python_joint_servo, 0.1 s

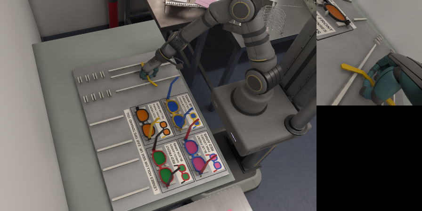R joints 72 33 21 118 -103 -24 52, 393 -266 17, 9 0 -100, 100 2 9, 0, tips 15 29 90, 15 47 92, 5 37 63. Torso joints 569. Base. Camera 715 460 1088, -25 -46 -85, -93 35 9
arm.servo_j([1.262, 0.581, 0.366, 2.064, -1.803, -0.421, 0.902])
arm.gripper.move(0.000)
arm.move_thumb(0.015, 0.029, 0.090)
arm.move_index(0.015, 0.047, 0.092)
arm.move_middle(0.005, 0.037, 0.063)
torso.move(0.569)
base.move(0.000, 0.000, 0.000)

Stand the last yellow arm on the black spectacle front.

arm.move_thumb(0.015, 0.028, 0.089)
arm.move_index(0.015, 0.046, 0.091)
arm.move_middle(0.005, 0.037, 0.062)
